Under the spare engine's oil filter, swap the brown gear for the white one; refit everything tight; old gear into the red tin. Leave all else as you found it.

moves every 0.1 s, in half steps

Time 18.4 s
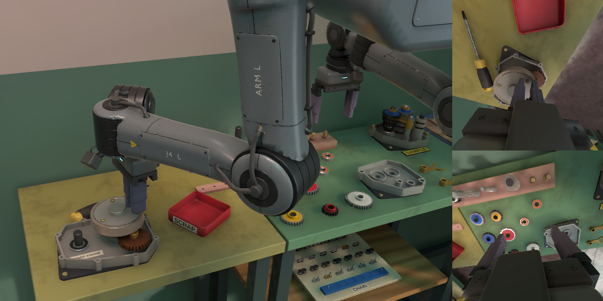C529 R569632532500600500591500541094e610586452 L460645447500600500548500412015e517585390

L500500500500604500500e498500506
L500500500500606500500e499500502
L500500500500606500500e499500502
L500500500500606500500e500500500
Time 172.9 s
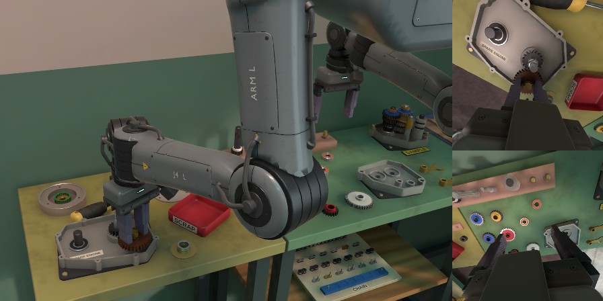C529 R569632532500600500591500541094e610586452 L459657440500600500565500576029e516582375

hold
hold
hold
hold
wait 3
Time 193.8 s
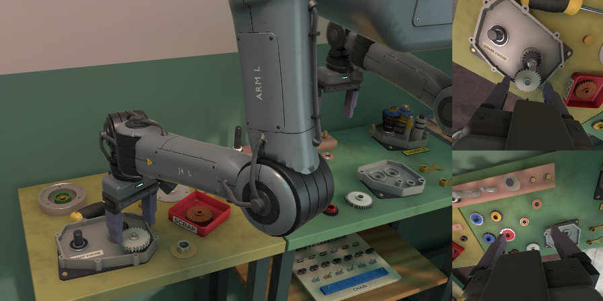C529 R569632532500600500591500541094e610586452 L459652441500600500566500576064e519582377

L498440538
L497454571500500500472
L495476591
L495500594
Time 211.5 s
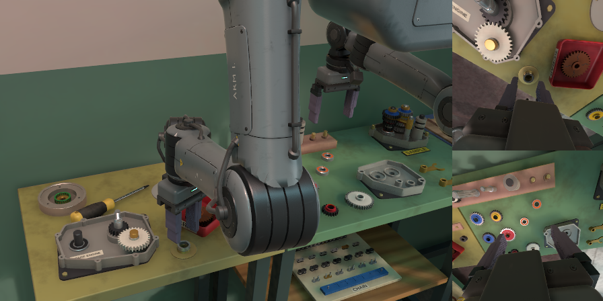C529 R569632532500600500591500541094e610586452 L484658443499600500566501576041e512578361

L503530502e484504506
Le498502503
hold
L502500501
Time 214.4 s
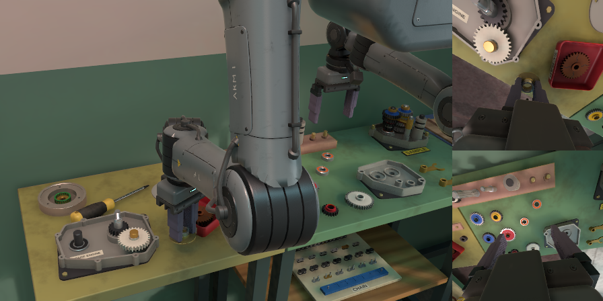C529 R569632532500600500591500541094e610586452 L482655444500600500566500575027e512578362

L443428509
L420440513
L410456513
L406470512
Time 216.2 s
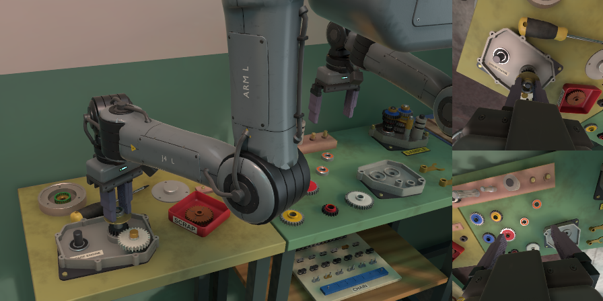C529 R569632532500600500591500541094e610586452 L450651448500600500565500576027e513585385

L500524500
L500520500
L500516500
L500514500
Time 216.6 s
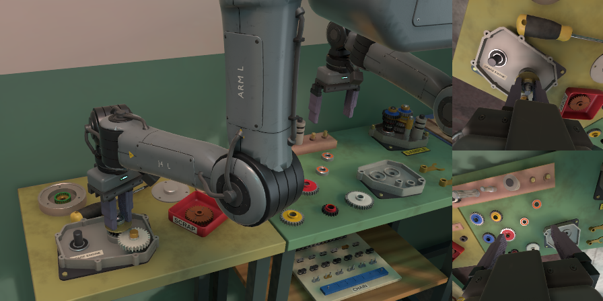C529 R569632532500600500591500541094e610586452 L450656448500600500566500576027e510585384

L500508500
hold
hold
L500500500500500500514
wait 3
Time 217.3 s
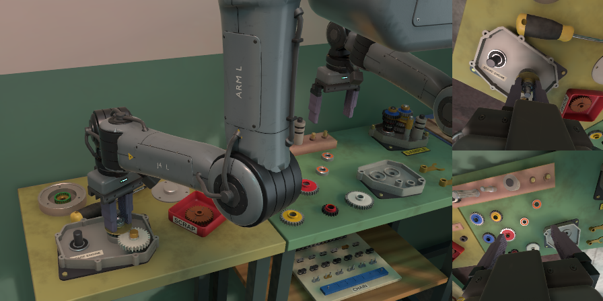C529 R569632532500600500591500541094e610586452 L450657448500600500566500576027e510585383

hold
hold
hold
hold
L500490500
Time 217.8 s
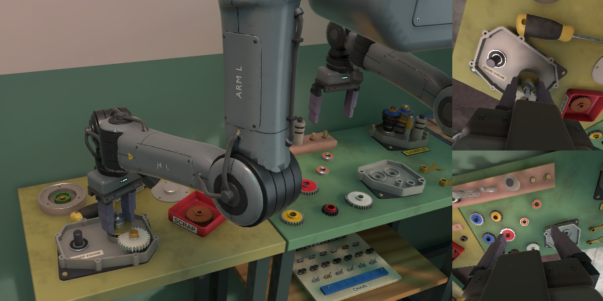C529 R569632532500600500591500541094e610586452 L450657448500600500566500576041e510585384

L496478502500502500517
L475474522500508500500
L450478543500516500500
L430490558500522500500
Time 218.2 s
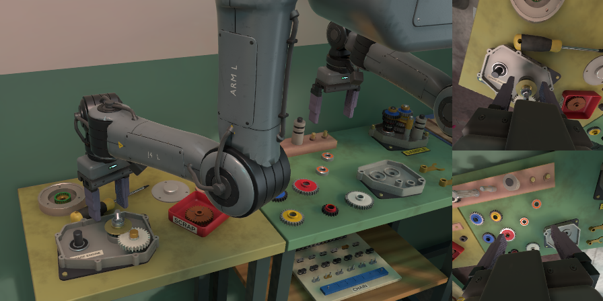C529 R569632532500600500591500541094e610586452 L443652454500600500572500570058e507586390

L422502565500526500500
L419508567500526500500
L419510567500526500500
L421514567500526500500
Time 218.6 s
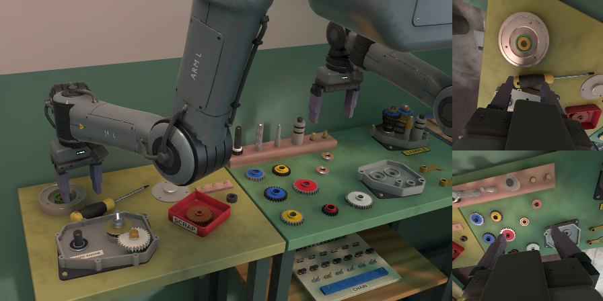C529 R569632532500600500591500541094e610586452 L425654469500600500584500554058e488584404

L426516563500526500500
L437518551500520500500
L452518537502514501500
L476514520502508501500
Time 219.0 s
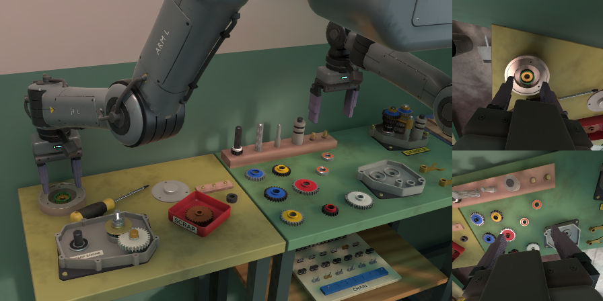C529 R569632532500600500591500541094e610586452 L413658480500600500591500542058e470577416

L494506505
hold
L501502498500500500500
hold
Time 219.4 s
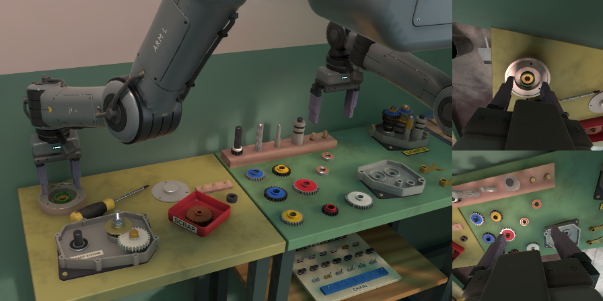C529 R569632532500600500591500541094e610586452 L413658480500600500591500541058e469576417

hold
hold
L500510500
L501520498
L501522498
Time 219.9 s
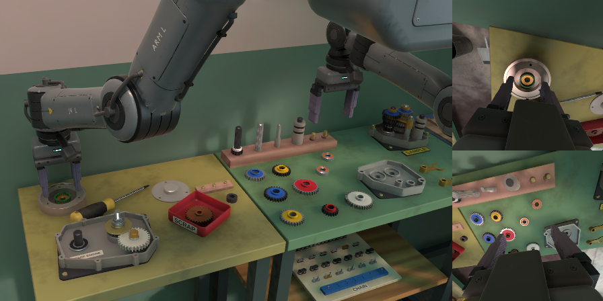C529 R569632532500600500591500541094e610586452 L413661480500600500591500541058e469576417

L500518500500500500515
L499510502
hold
hold
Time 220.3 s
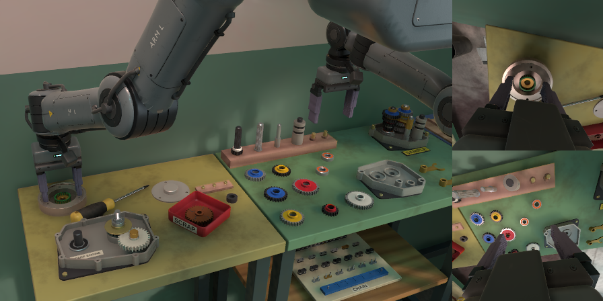C529 R569632532500600500591500541094e610586452 L413663480500600500591500541069e468575418

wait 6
L502500501
hold
hold
L502492501
L502484501
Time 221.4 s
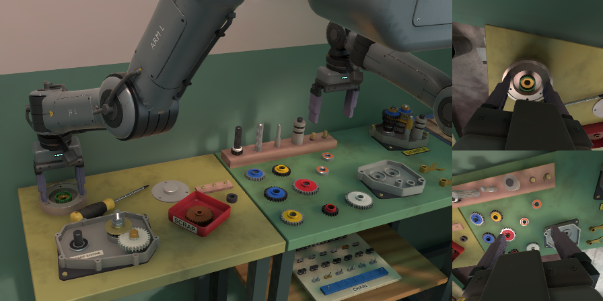C529 R569632532500600500591500541094e610586452 L413662480500600500591500541070e468575417

L500476500
L498472499
L501460498
L509448494
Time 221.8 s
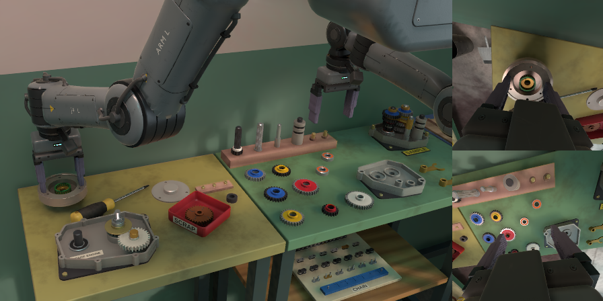C529 R569632532500600500591500541094e610586452 L414655479500600500591500541070e470577416

L518440485
L527436475
L541440465
L553450456
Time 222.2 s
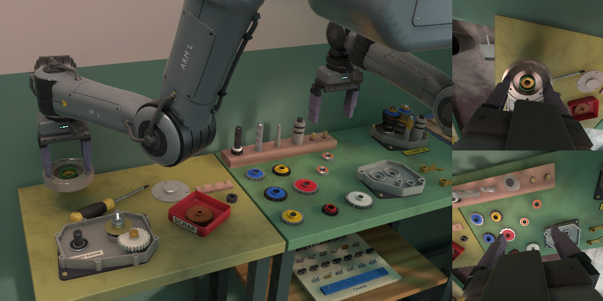C529 R569632532500600500591500541094e609586452 L421642473500600500591500541070e482582412

L562464446
L567476442
L573486441e586510472
L572494443
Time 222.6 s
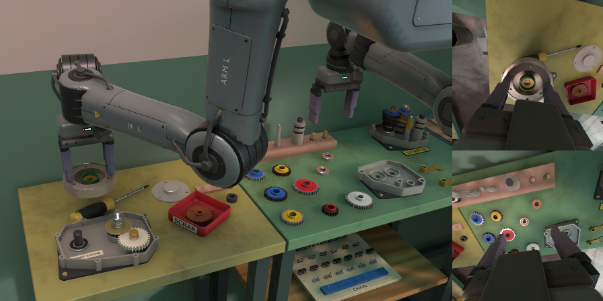C529 R569632532500600500591500541094e609586452 L434637462500600500591500541070e501585406

L565502445
L559510451
L546512462
L535510471
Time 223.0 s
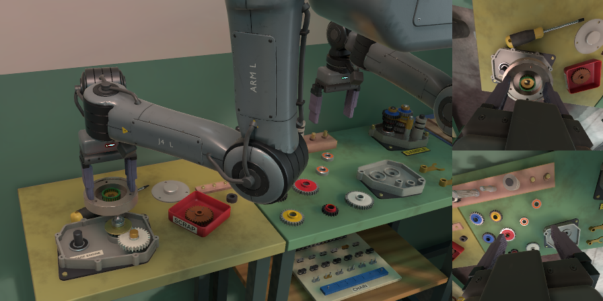C529 R569632532500600500591500541094e610585452 L448639450500600500591500541070e514585397

L521508483
L514508490
L505506496500498500500
hold
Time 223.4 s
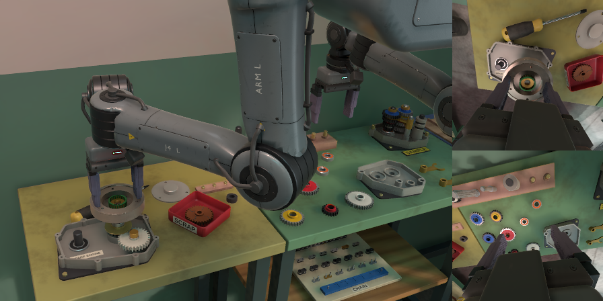C529 R569632532500600500591500541094e610585452 L451641448500600500591500542070e517585393

hold
hold
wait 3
L500508500500502500500
L500518500
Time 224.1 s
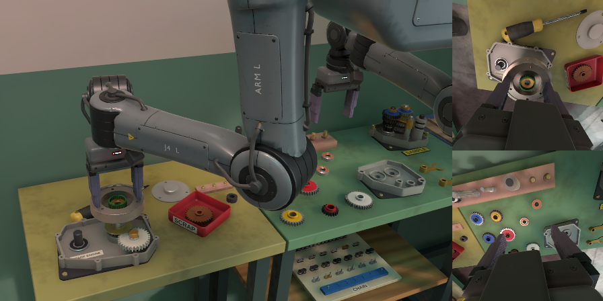C529 R569632532500600500591500541094e610585452 L451642449500600500591500541070e516585393

L500522497500502500500
L498518499
L500516500
L499516502
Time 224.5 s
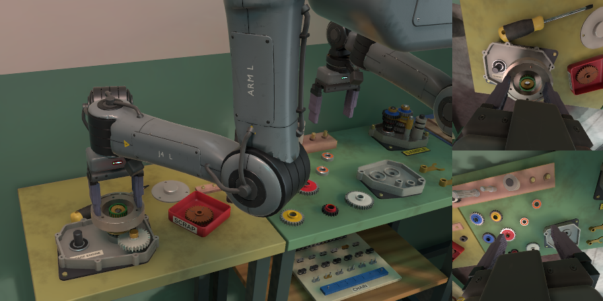C529 R569632532500600500591500541094e610585452 L451647448500600500591500541070e514585389

L499514502
L500510500
hold
L500500500
L500500500
hold
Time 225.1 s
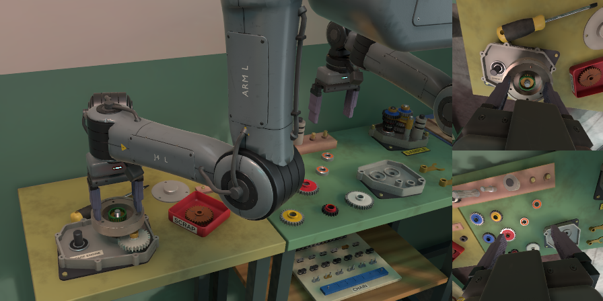C529 R569632532500600500591500541094e610585452 L450649448500600500591500541070e512585388

hold
hold
L500498500500500500490
L500498500500500500490
L500498500500500500490
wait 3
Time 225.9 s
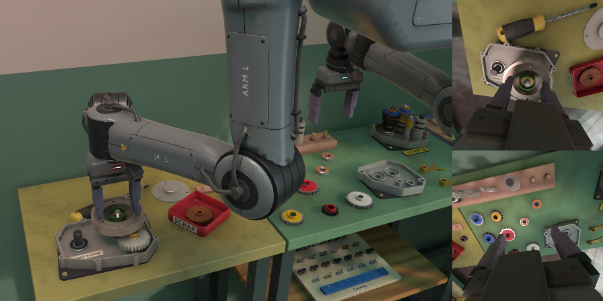C529 R569632532500600500591500541094e610585452 L450649448500600500591500541060e512585388

hold
hold
L500488500
L503478502500496500477
L525476517500480500500
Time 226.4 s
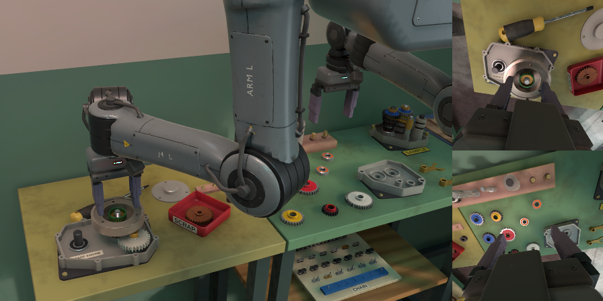C529 R569632532500600500591500541094e610585452 L451647448500600500591500542060e514585389

L549480534500464500500
L567488547500450500500
L577496554500440500500
L579502558500438500500
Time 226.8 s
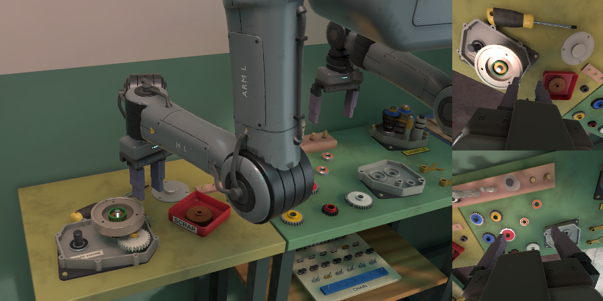C529 R569632532500600500591500541094e610585452 L466644460500600500566500575037e514584385

L580506556500438500500
L580510556501436498500
L580512556501436498500
L581512559501438498500
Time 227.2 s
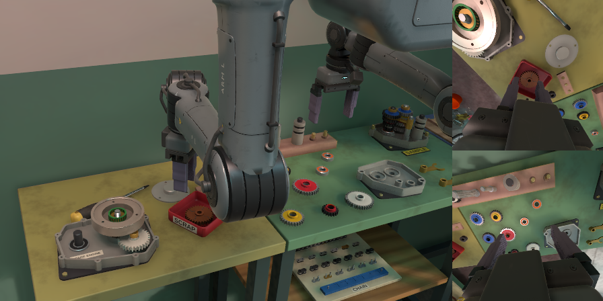C529 R569632532500600500591500541094e610585452 L484646472500600500524500597037e507585384

L579514558500438500500
L579518555500438500500
L577522554502440501500
L575530553503442500500
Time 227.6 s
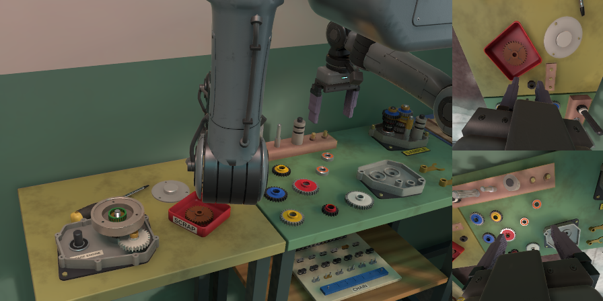C529 R569632532500600500591500541094e610585452 L501651484499600500478500597037e502586393

L564538548501448498500
L541544529501468498500
L516546511
L503532500500498500500
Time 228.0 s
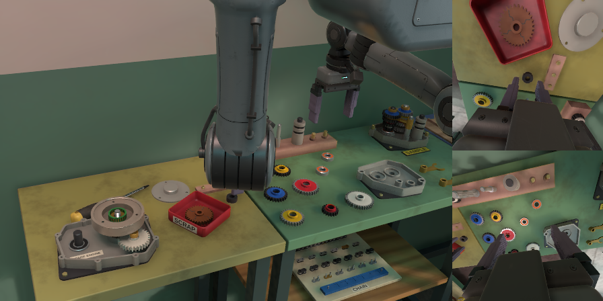C529 R569632532500600500591500541094e610585452 L509660489500600500458500591037e506586401

hold
L499502502
hold
hold
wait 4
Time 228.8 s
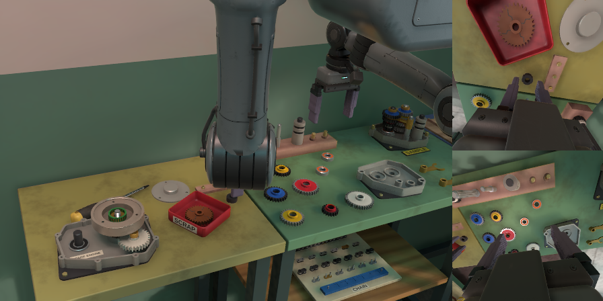C529 R569632532500600500591500541094e610585452 L509661490500600500458500591037e506586402

L498500499
hold
hold
hold
L500514500e494500501
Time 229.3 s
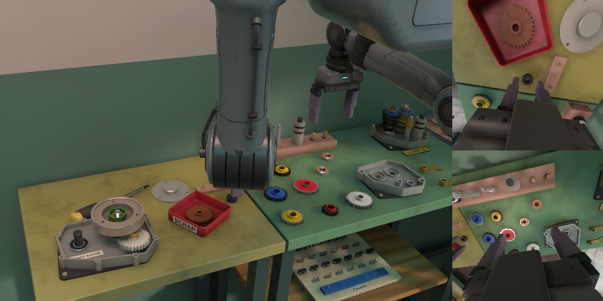C529 R569632532500600500591500541094e610585452 L508661489500600500458500591037e506586402

L501526498
L498528499
L500522500
L500514500
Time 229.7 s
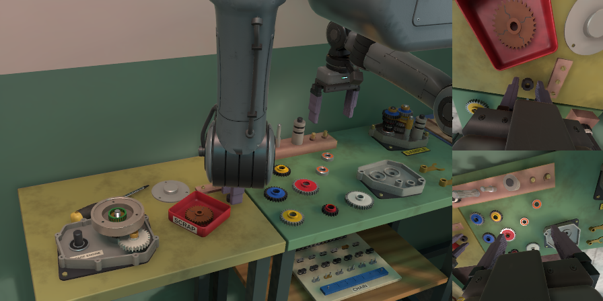C529 R569632532500600500591500541094e610585452 L508666489500600500458500591037e506585403

hold
hold
L502498501500500500464
hold
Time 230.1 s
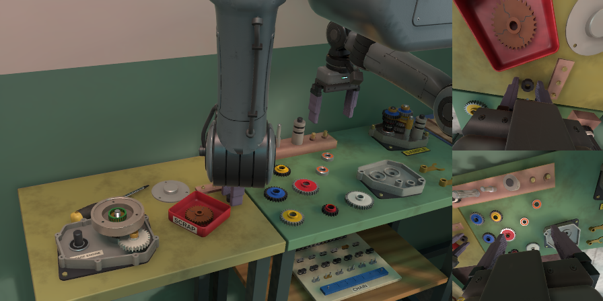C529 R569632532500600500591500541094e610585452 L508667489500600500458500591037e506585403

L500500500
hold
hold
hold
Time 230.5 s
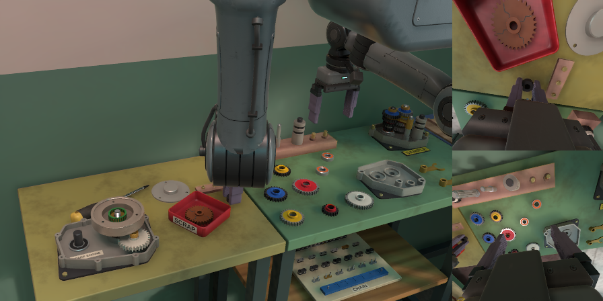C529 R569632532500600500591500541094e610585452 L508667489500600500458500591024e506585403

hold
hold
L500492500
L500480500
L500456500
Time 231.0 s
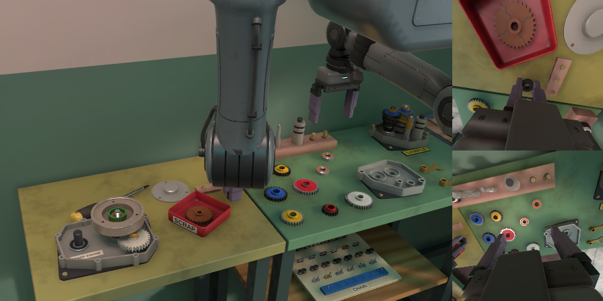C529 R569632532500600500591500541094e610585452 L508664489500600500458500591023e506586402

L493434495500494500500
L471430479500466500500
L444438461500438500500
L426454448500420500500
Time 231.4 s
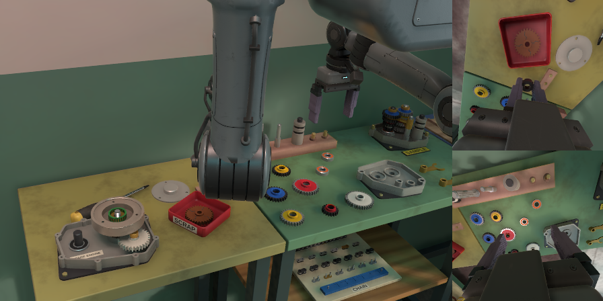C529 R569632532500600500591500541094e609585452 L500649483500600501432500573023e504586395

L420468444500410500500
L418480443497406500500
L416486441497404500500
L414490442499404502500
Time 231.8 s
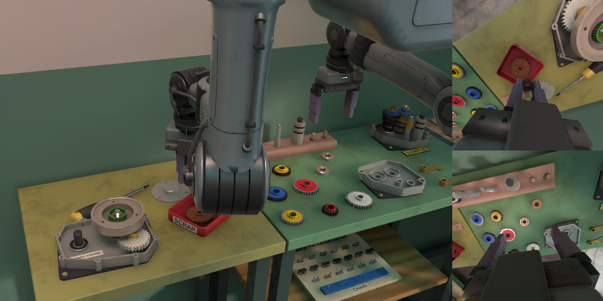C529 R569632532500600500591500541094e609585452 L482645471500600500401500510023e502585386

L415492440499404502500
L415496440500404500500
L415498443500404500500e508500489
L416500441499404502500e503500495
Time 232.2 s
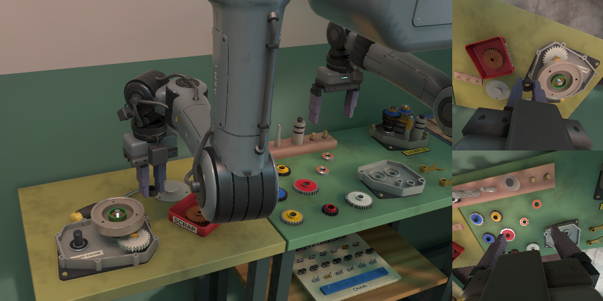C529 R569632532500600500591500541094e609586452 L464644458500600501419501441023e504585383

L420502444499410502500e499500504
L433506453497426500500
L451510466498444499500
L471508482499468502500
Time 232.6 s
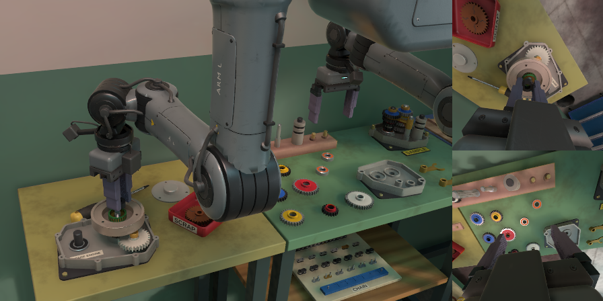C529 R569632532500600500591500541094e610586452 L451645449500600501459501409023e504585385

hold
hold
L500502500500500500500
hold
